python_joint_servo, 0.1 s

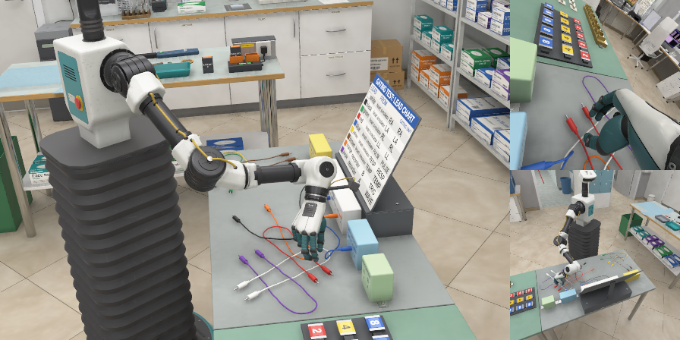R joints 3 51 70 26 -107 142, 235 -668 59, 3 -7 -100, -92 -39 0, 30, tips 15 24 124, 24 69 125, 6 69 125, -10 40 66, -22 40 59. Torso joints 450. Base. Camera -673 -1648 969, 53 72 -44, 79 -61 -6
arm.servo_j([0.050, 0.891, 1.226, 0.445, -1.867, 2.470])
arm.gripper.move(0.030)
arm.move_thumb(0.015, 0.024, 0.124)
arm.move_index(0.024, 0.069, 0.125)
arm.move_middle(0.006, 0.069, 0.125)
arm.move_ring(-0.010, 0.040, 0.066)
arm.move_little(-0.022, 0.040, 0.059)
torso.move(0.450)
base.move(0.000, 0.000, 0.000)

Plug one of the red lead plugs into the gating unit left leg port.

arm.servo_j([0.138, 0.856, 1.100, 0.368, -1.824, 2.399])
arm.gripper.move(0.029)
arm.move_index(0.023, 0.069, 0.126)
arm.move_middle(0.006, 0.070, 0.126)
arm.move_ring(-0.010, 0.041, 0.066)
